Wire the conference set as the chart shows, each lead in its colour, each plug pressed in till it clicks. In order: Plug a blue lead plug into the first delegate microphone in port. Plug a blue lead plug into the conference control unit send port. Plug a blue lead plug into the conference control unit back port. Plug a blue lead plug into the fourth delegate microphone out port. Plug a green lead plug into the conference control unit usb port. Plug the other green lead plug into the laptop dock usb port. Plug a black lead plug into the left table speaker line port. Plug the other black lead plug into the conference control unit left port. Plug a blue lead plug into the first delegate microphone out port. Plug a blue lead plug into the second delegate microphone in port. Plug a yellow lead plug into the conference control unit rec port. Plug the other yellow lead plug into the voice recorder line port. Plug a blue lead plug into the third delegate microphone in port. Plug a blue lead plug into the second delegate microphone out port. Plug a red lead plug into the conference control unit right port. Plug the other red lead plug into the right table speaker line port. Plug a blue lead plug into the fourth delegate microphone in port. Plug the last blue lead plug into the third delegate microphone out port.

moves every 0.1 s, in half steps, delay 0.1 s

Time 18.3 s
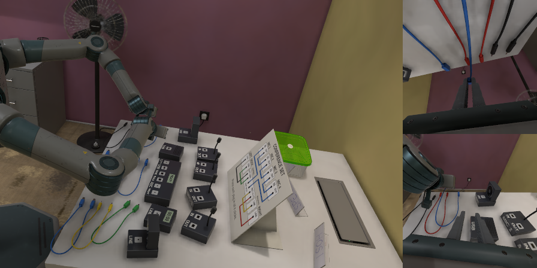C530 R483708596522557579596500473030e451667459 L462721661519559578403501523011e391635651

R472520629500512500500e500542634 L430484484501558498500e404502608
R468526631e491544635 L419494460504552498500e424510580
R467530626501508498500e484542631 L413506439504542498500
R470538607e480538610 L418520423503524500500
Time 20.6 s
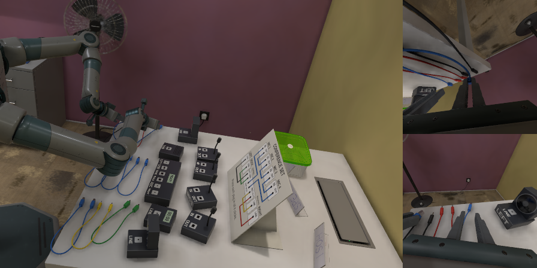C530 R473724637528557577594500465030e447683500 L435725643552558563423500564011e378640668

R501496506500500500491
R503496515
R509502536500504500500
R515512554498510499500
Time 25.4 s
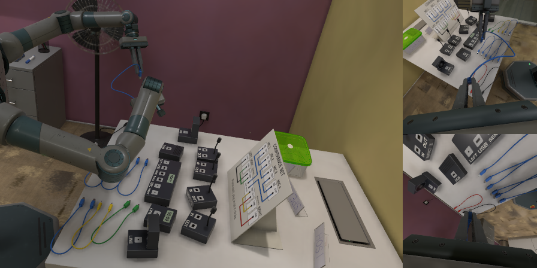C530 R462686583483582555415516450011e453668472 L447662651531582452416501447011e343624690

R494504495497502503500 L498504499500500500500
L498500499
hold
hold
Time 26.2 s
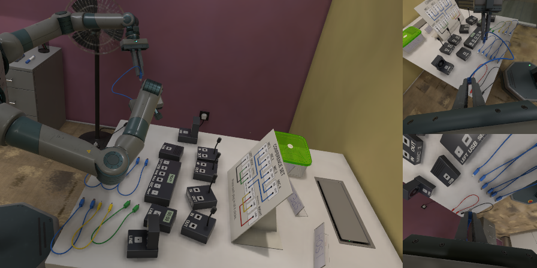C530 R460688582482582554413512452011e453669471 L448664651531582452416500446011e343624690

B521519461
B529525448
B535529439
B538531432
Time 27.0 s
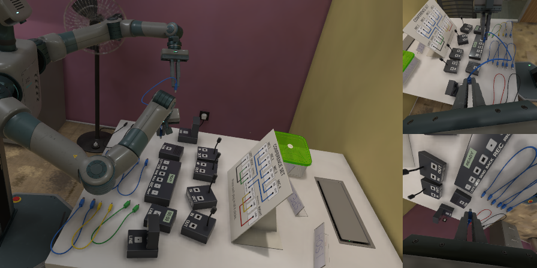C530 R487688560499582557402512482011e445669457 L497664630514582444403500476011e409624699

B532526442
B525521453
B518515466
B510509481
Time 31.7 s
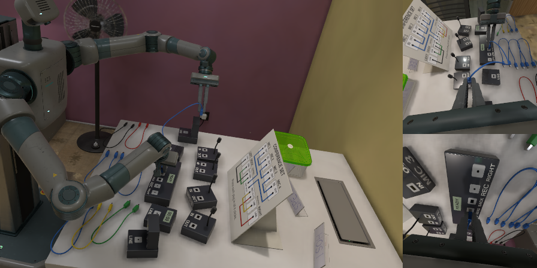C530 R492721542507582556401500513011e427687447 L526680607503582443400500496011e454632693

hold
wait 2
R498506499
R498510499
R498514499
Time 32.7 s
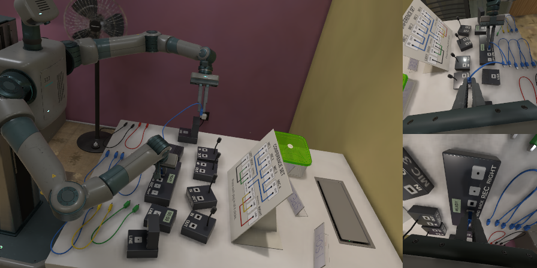C530 R492723542508582557401500513011e427688447 L526680607503582443400501496011e454632693

hold
hold
R498510499
R497502500497500500514
R497502500497500500513
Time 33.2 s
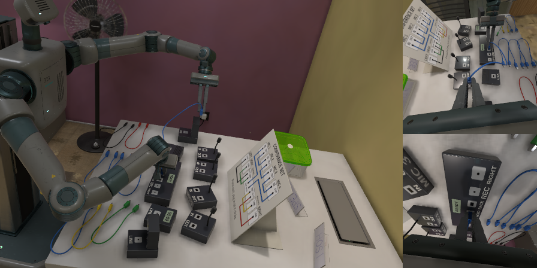C530 R492723542508582557401500513011e426688447 L526680607503582443400501496011e454632693

hold
hold
R497494497
R496488492
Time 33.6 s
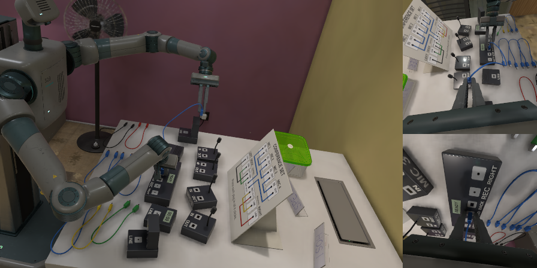C530 R492723542507582557401500513024e427688447 L527680607503582443400500496011e454632693

R497476485
R494448469
R492420452
R492394437
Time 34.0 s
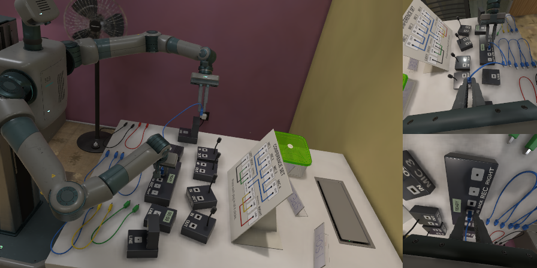C530 R491720540507582556401500513024e426686446 L527680607503582443400500496011e454632693

R490380430
R490374427
R487372427
R488372429
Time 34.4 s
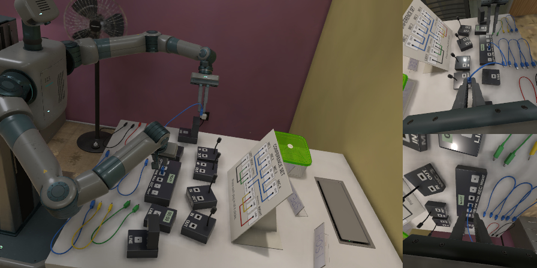C530 R490700528508582556401501513024e425675438 L526680607503582443400500496011e454632693

R488374429
R490382433
R490394440
R491422457
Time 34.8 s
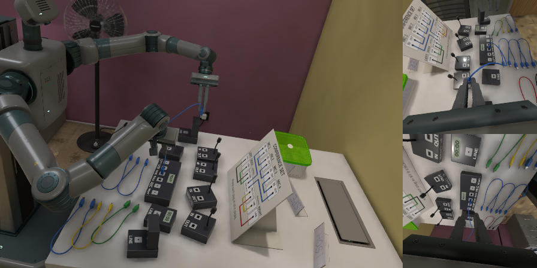C530 R488678515508582557401500513024e424663432 L526680607503582443400500496011e454632693

R493450474
R496476489
hold
hold
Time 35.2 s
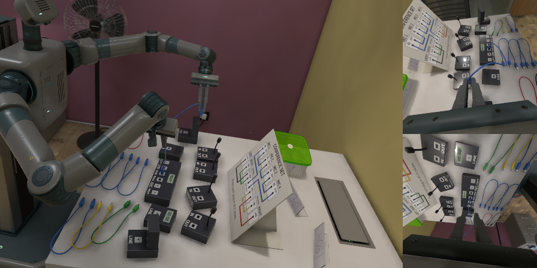C530 R487667509508582557401500513024e423657430 L526680607503582443400500496011e454632693

hold
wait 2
L500504500
L505514497
L517540488499504502500
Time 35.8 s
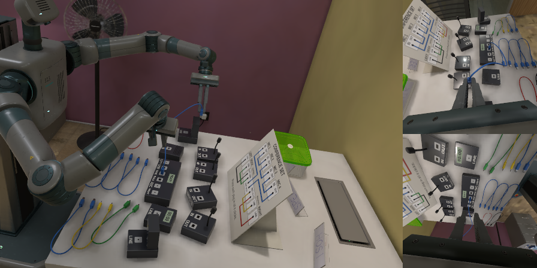C530 R487667509507582556401500513024e423657431 L527681607503582443400500496011e454632693

L529568477499508502500
L539594468
L543610466500506500500e542554436
L537614471
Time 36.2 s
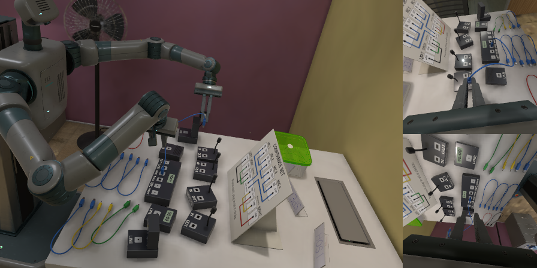C530 R488667509507582556401500513024e423657431 L532693603499582442400499500011e458638687

R497498500 L528608479
L516592487
L508568494500498497500
L501542498
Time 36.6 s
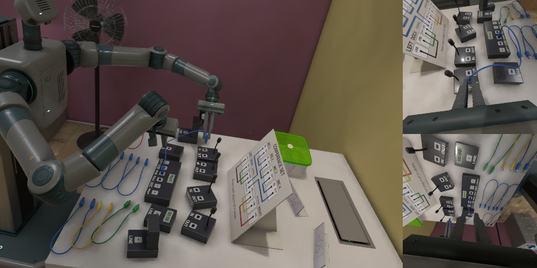C530 R488667509507582556401500513024e423657431 L537712599498582442400499501011e463648679

L498520499
L497506500
hold
hold
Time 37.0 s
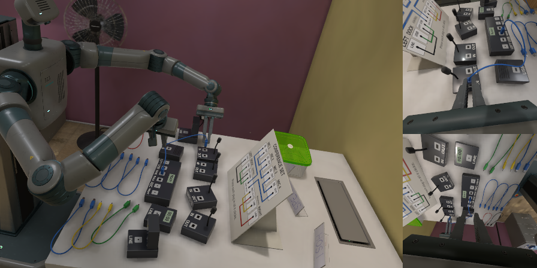C530 R488667509507582556401500513024e423657431 L537716599500581442400500501011e463651679

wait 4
L500504500
L500510500500502500500
L498514499
L497512500
L497510500
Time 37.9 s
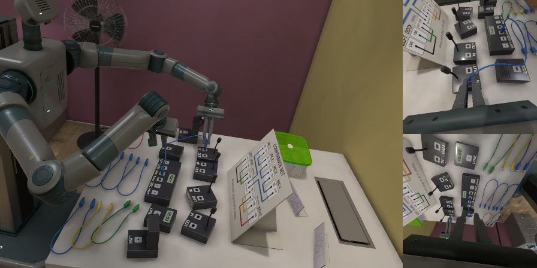C530 R488667509507582556401500513024e423657431 L538718599499581442400500501011e463652678

L497510500
L497510500e501504493
L497510500e505502491
hold
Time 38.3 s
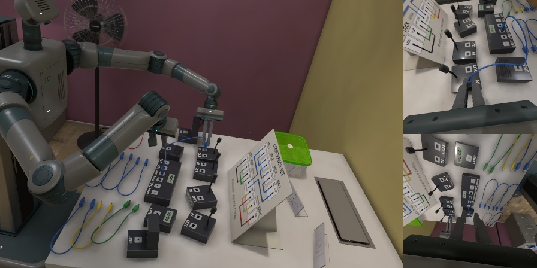C530 R488667509507582556401500513024e423656431 L538720599499581442400500501011e463653678

L497506500500500500500
hold
hold
hold
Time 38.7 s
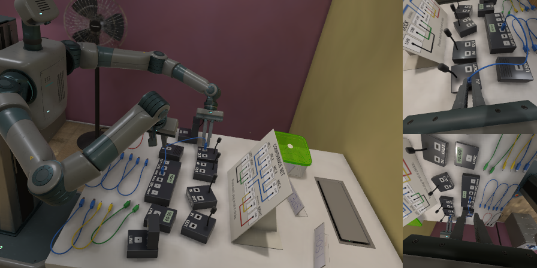C530 R488667509507582556401500513024e423657431 L538721599499581442400500502011e463653678

L497504500
L497508500
L497514500
L497518500
L497520500
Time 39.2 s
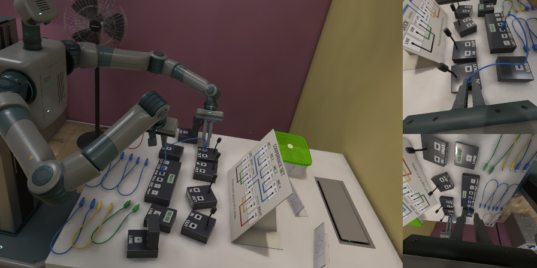C530 R487667509508582556401500513024e423657431 L538722599499581441400500501011e463654678

L497522500
L497518500
hold
hold
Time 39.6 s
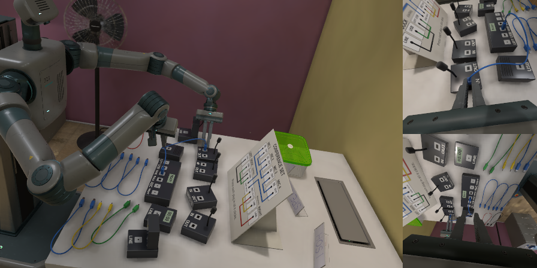C530 R487667509508582557401500513024e423657431 L538723599499581441400500501011e463655677

hold
L497508500
L497502500503500500514
L497500500503500500513
hold
L497494500500500500500
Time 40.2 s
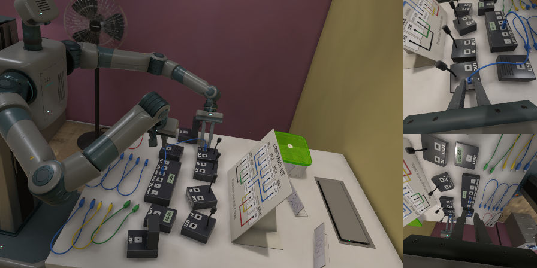C530 R488667509507582556401500513024e423657431 L538724599499581442400500501024e463655677

R496496499500500500500 L497494503
L498488506
L500476513
L500446531
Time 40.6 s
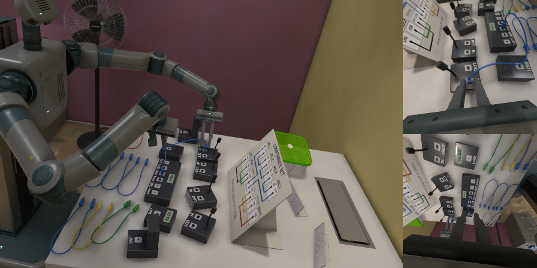C530 R488667509507582556401500513024e423657431 L537722600499581442400500501024e463655678

L498418550e490460525
L498394566e489448530
L498380573e485438531
L499374574
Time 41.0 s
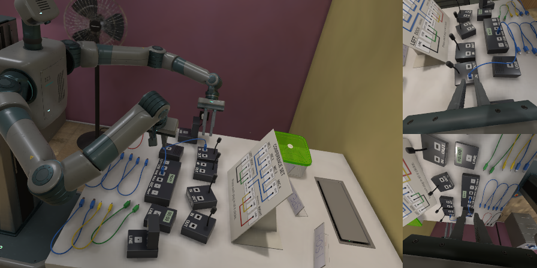C530 R488667509507582557401500513024e423656431 L538708609499581442400500501024e461648683

L499372577
L499372577
L499374574e493442505
L498380568
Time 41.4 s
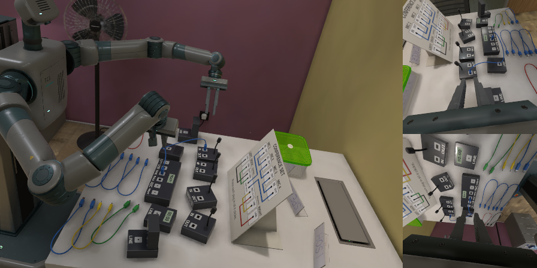C530 R488667509507582556401500513024e423657431 L538686622499581442400500501024e458638688

L498392560
L496420543
L496450527
L497476513
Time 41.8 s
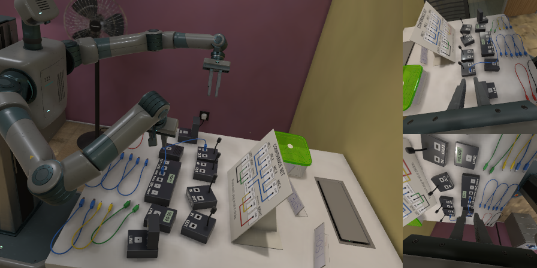C530 R488667509507582556401500513024e423656431 L538668632499581441400500501024e456629689

hold
hold
hold
R497498500500500500506 L498498499500500500506
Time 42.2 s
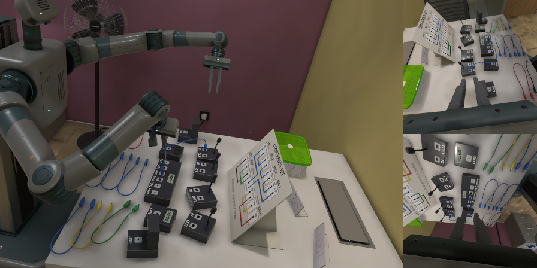C530 R488667509507582556401500513024e423656431 L538666633499581442400500502024e456627689

hold
hold
hold
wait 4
B499498501
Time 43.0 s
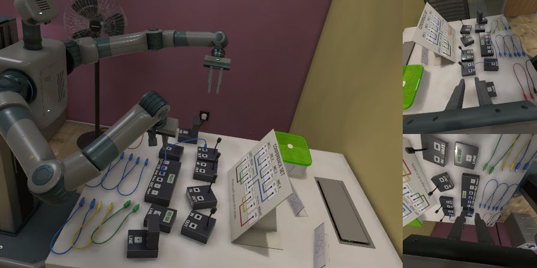C530 R488667509507582556401500513030e423656431 L538666633499581442400500502030e456627689

B497494504
B494487509
B491479514
B487472519
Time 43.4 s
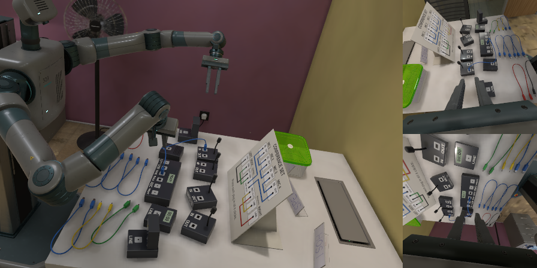C530 R487667509506582556401500511030e423656429 L535667634500581441400499500030e453627688

B484466523
B482460527
B480454531
B478449535
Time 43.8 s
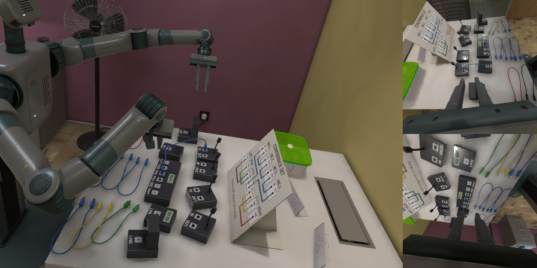C530 R482667505502582557400500504030e425656421 L521666633504581442400500492030e438627682

B476445538
B474441541
L497498497 B473437543
B472435544
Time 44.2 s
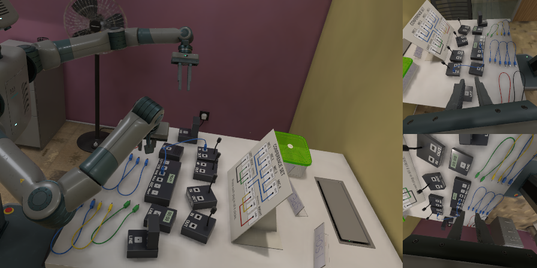C530 R476667498495582557400500492030e429656409 L500666630511581442402500481030e412627669

B472434545
B472433545
B472433546
B472434545
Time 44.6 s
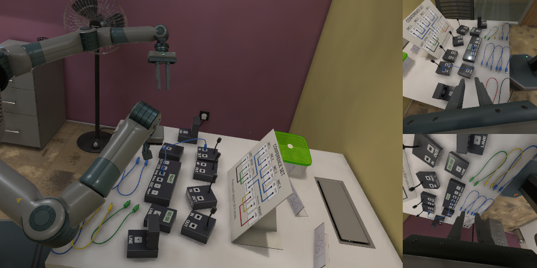C530 R470667489488582556402500479030e435656395 L477666623518581444405500468030e384628651

B472436544
B473438542
B475442540
B477446537
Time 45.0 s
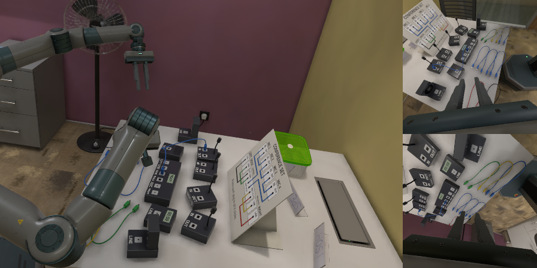C530 R466667480481582554406500466030e443656383 L454666614526581447410500456030e359628629

B478450534
B480455530
B483462527
B486468522
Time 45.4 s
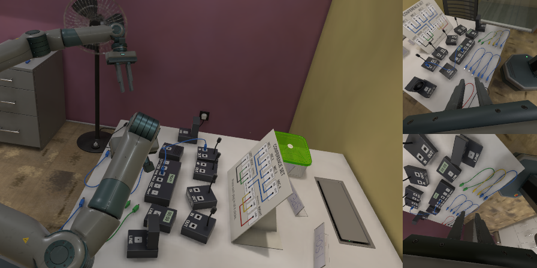C530 R463667473476582552409500457030e451656373 L439666605531581450415500447030e342628610

B488474518
B491481513
B495488508
hold
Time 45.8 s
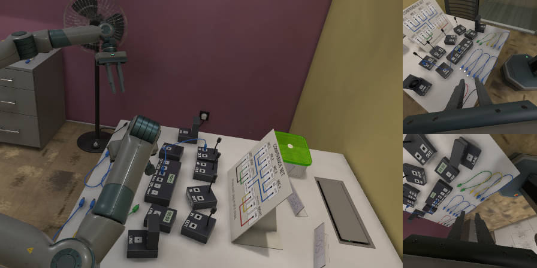C530 R462667470473582550412500453030e455656369 L432666600533581452418500443030e333628599

hold
hold
hold
hold
